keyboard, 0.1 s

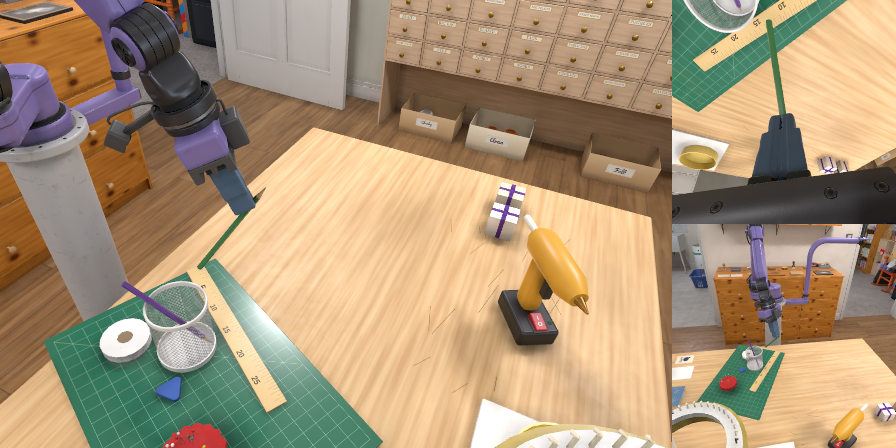R -107 355 471, 32 94 9, -25 0 97, 1. Camera 577, 2 64 77, 100 -4 0

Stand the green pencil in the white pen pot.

> a8 r6 s10 i1 q2 l3 x1
